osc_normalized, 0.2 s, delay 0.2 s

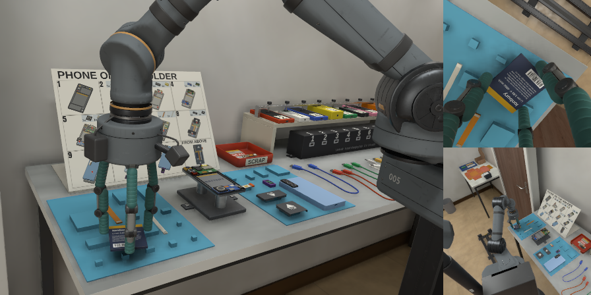R 581 -152 43, 0 -1 -100, 1 100 -1, 70. Base. Camera 647 439 390, -34 -89 -30, -94 32 10

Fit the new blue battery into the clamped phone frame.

[-0.217, -0.175, 0.063, 0.010, 0.004, 0.078, 0.06, 0.000, 0.000, 0.000]
